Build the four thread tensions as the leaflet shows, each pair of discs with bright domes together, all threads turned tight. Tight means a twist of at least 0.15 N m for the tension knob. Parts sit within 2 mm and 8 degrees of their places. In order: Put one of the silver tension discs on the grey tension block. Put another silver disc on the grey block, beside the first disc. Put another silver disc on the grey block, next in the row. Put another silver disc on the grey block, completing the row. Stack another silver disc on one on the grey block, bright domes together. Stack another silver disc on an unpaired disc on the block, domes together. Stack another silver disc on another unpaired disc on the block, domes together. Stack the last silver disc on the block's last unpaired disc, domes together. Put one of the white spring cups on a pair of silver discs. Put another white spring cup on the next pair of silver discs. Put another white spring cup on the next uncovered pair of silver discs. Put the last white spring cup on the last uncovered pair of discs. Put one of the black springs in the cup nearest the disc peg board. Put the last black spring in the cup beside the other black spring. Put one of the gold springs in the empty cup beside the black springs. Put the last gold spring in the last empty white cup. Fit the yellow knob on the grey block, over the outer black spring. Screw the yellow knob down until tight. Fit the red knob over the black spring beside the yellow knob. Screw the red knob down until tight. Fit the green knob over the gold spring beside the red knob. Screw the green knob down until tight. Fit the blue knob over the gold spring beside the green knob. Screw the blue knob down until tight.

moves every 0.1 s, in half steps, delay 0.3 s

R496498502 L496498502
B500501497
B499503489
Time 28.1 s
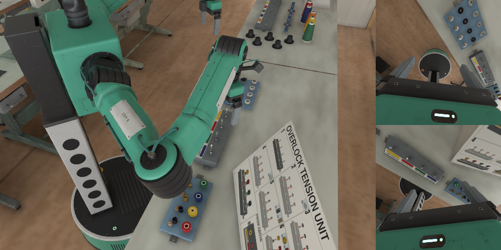C544 R527650418500600500541500409110e485617338 L522639543500600501541500409110e454596605

B498505477
R496496500 L496498500 B498507466
B497510456
B497513447
B496514439
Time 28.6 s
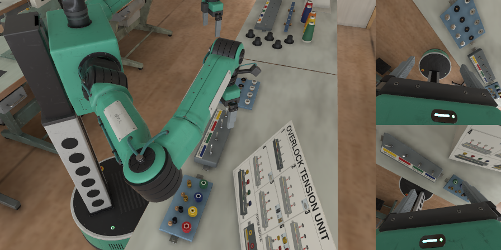C544 R522650412500600500536500407110e475617334 L525639537500600501535500406110e461596603

B496516432
B496517426
B496518422
B495518421
B495518421
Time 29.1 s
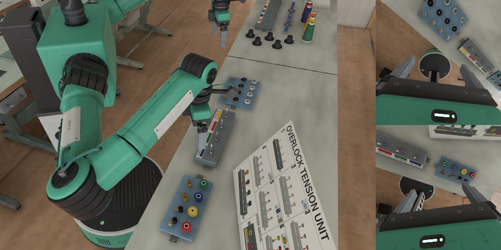C544 R499650391500600501513501401110e436617326 L531639511500600501512500401110e484596591

B496518423
B496517426
B496516431
B496514438
B496513446
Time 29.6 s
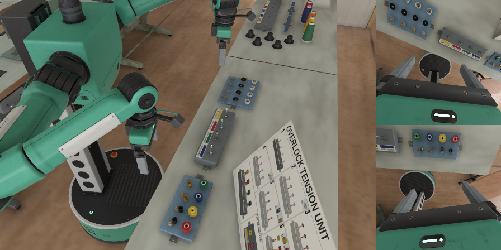C544 R465650373500600501484501401110e385617329 L530639479500600500483501401110e508596568

B497510455
B498508465
B499505476
B499503488
hold
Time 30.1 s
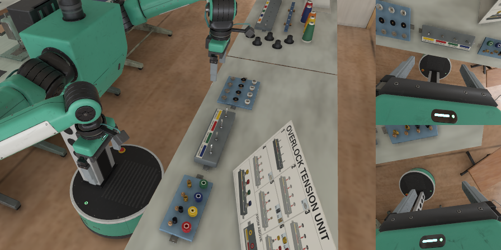C544 R440650367500600501465501406110e354617338 L525639458501600500465501406110e520596550

hold
hold
hold
R522508504500502500460 L504516522500502500460
R550518504500504500460e547462493 L511536543500504500460
R578528508498508500460e569456489 L521556566500506500460
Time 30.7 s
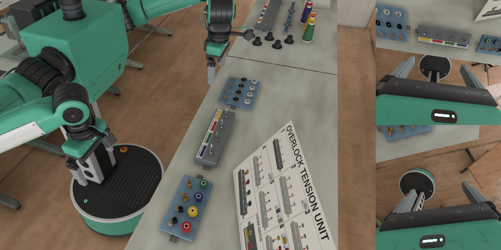C544 R437650366500600501463500407110e351617340 L524639456501600500463501407110e521596548

R596534509498510500460e591446492 L525568578500506500460
R602538507498510500460e599450495 L526572582498508500468
R602538505500512498480e602470497 L524572582498508500500
R600538505500512498500e604478501 L522570582500508500500
R600538505500510498500e606474510 L522570580500508500500
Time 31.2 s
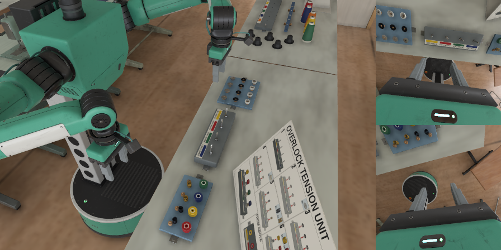C544 R455657367499600500458500409036e370605338 L529652470501600500459501409038e523606565

R602538505498510498500 L524572582500508500500
R602538505498512498500 L524572582500508500500
R594534507498512498500 L522570580500508500500
R584530504500510498500 L521566576502508500500
R564522503500508496500 L516554559500506500500
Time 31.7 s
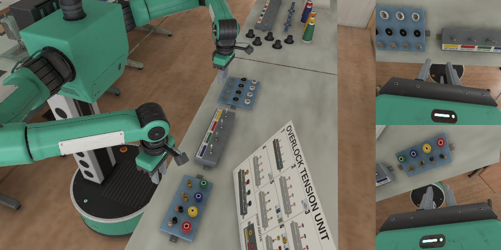C544 R483668368499600500449500414027e398600341 L535672492501600500451500413036e519617586

R542516501498506496500e547500515 L511546543500506500500e488516529
R520506499498504498500 L504550522500508500500
L499556508500508500500
L498556502500506500500
L500542500500504500500
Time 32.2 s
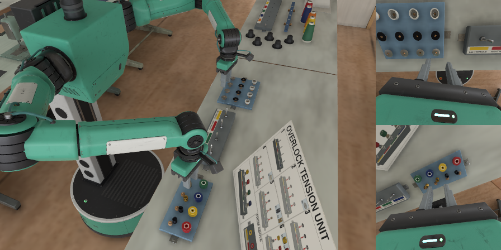C544 R501675369500600500442500418027e413600345 L540688508500600500446500416036e515624597

L498522500500502500500
hold
hold
L498498502
hold
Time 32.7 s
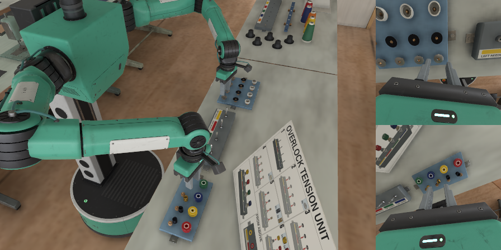C544 R501675369500600500442500419027e413600345 L540700508500600500442500419036e515628596

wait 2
R496496500
L496496500
hold
R498498502
hold
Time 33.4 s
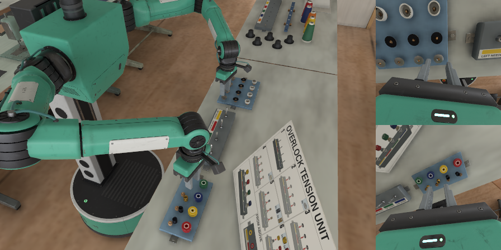C544 R501675369500600500442500419027e413600345 L540700508500600500442500419036e515628596

L500506502
L500520502
L500528502
L498528500
L498524500
L498520502
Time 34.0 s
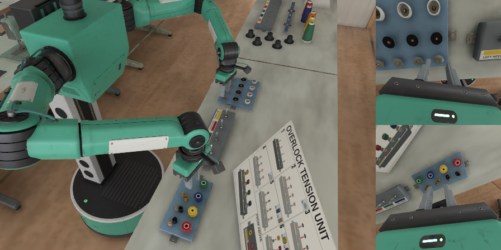C544 R501675369500600500442500419027e413600345 L540703508500600500442500419036e515629596

L498514502
hold
hold
L498498500500500500493
hold
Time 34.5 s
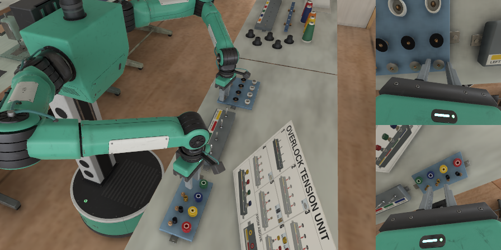C544 R501675369500600500442500419027e413600345 L540708508500600500442500419036e516632595

L500498500500500500493
hold
L498498502500500500493
hold
hold
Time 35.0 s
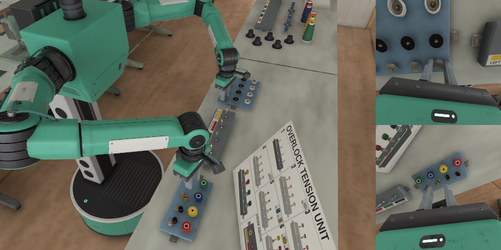C544 R501675369500600500442500419027e413600345 L540708508500600500442500419026e516632595

hold
L498476500
L498452498
L499428490e504468494
L497416480e507460484
L495418458
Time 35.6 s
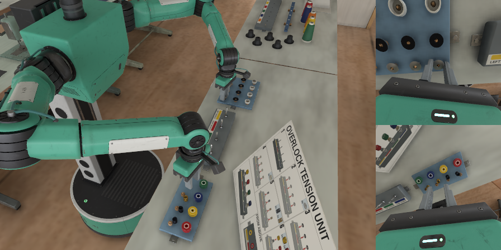C544 R501675369500600500442500419027e413600345 L540705508500600500442500419025e516630596

L495434435
L496458417
L494480409
L493492407
L492498413
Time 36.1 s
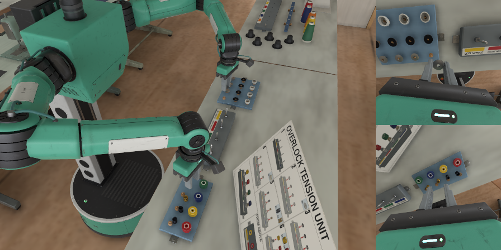C544 R501675369500600500442500419027e413600345 L540686497500600500442500419025e520622585

L493504429
L496510448e508500446
L498516470e504502468
L499518490e503512482
hold
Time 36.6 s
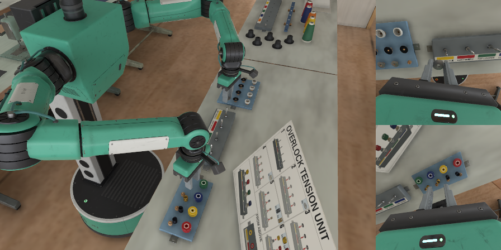C544 R501675369500600500442500419027e413601345 L539686474499600500442500419025e525622565

L498506504
hold
L498498502
hold
hold
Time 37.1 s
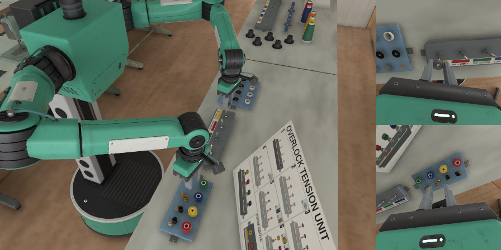C544 R501675369500600500442500419027e413600345 L539689472500600500442500419025e525623563

hold
L500498504
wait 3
L498506500
L496514498
L496516500
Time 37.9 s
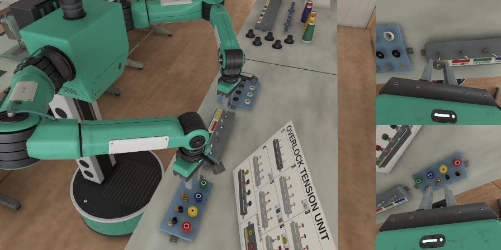C544 R501675369500600500442500419027e413600345 L539689472500600500442500419025e525623563

L498512502
L498510502
L498508502
L500506502
L500508502
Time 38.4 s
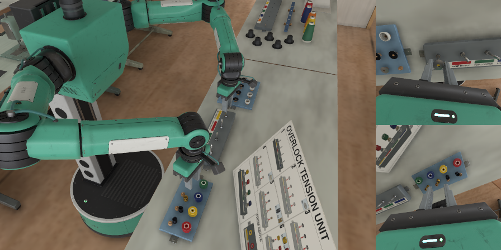C544 R501675369500600500442500419027e413600345 L538693471500600500442500419025e525625563

L498514502
L498520502
L498522502
L498522502
L498522502
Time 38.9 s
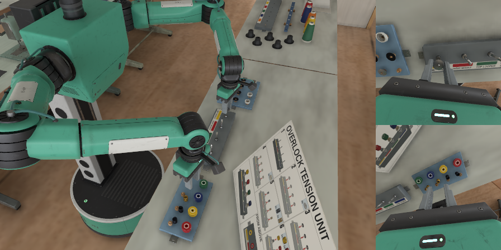C544 R501675369500600500442500419027e413600345 L539696471500600500442500419025e525627562

L498522502
L498518502
L498512502
hold
hold
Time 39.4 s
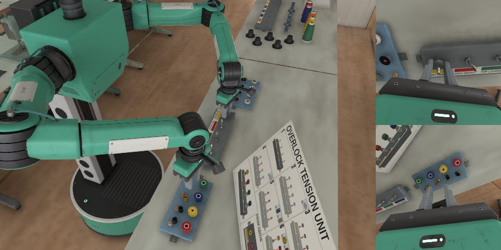C544 R501675369500600500442500419027e413600345 L538703471500600500442500419025e525630562

hold
L500498502500500498512
hold
hold
hold
L498484502
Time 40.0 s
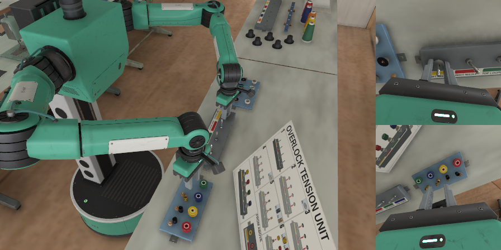C544 R501675369500600500442500419027e413600345 L539703472500600500442500419035e525631562

L498462502
L498442502
L498430502
L501434514
L505454538
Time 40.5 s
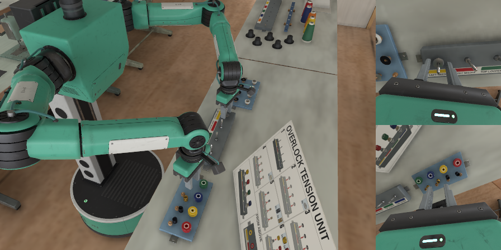C544 R501675369500600500442500419027e413600345 L539698471501600500442500419037e525627562

L509480567e490484559
L512500589
L511514601
L511522603
L513524603
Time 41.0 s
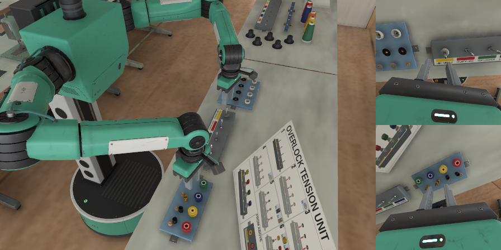C544 R501675369500600500442500419027e413600345 L540687481501600500442500419037e523622575

L513524603
L511524597
L510526587
L507526567500502500500
L503526538e488506521
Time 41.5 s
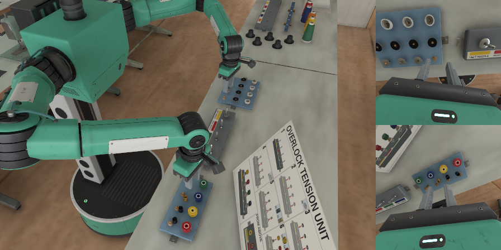C544 R501675369500600500442500419027e413600345 L543693509500600500442500419037e514626599

L501520518e498502504
L500510506
hold
hold
hold
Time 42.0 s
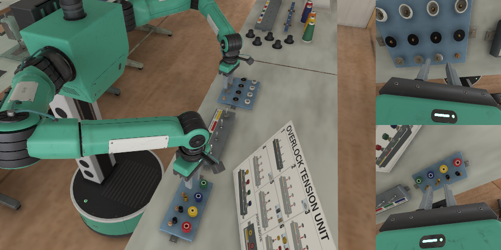C544 R501675369500600500442500419027e413600345 L545700521500600500441500419037e510627606

hold
L498498498
hold
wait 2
L498510500
L500524500
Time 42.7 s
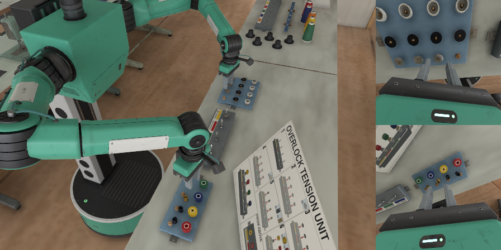C544 R501675369500600500442500419027e413600345 L545700521500600500441500419037e510627606

L500528500
L498526500
L498520502
L498516502
L498510502
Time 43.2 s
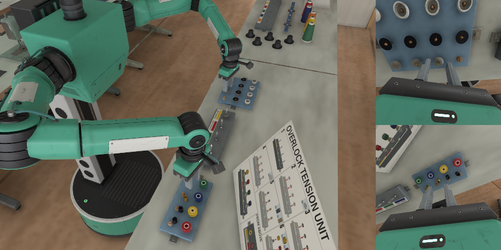C544 R501675369500600500442500419027e413600345 L545705521500600500441500419037e511630605

hold
hold
L498498500500500500493
hold
L498498500500500500493
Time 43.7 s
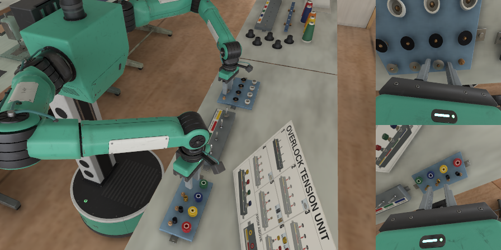C544 R501675369500600500442500419027e413600345 L545708521500600500441500419037e511631604

hold
L498498500500500500493
hold
hold
hold
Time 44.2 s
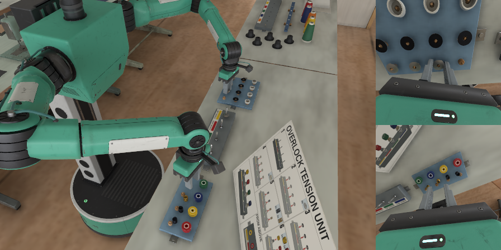C544 R501675369500600500442500419027e413600345 L545708521500600500441500419025e511631604

L498472500
L498444498
L495420486
Re506500502 L492412469e514466479
L486424441e525468456
L482446416e535474434
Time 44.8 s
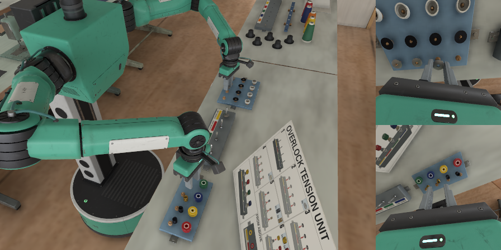C544 R501675369500600500442500419027e413600345 L545698519500600500441500419025e511627605

L479472402
L477488398
L475496396
L475498396
L477498396
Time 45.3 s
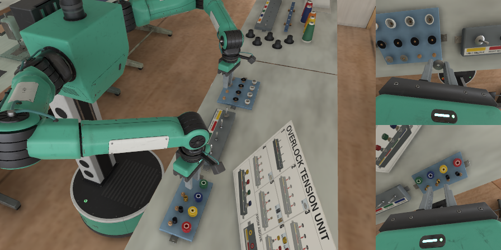C544 R501675369500600500442500419027e413600345 L541686497500600500441500419025e519621587

L477500398
L477500400e513496401
L479500404
L482502418
L484506437
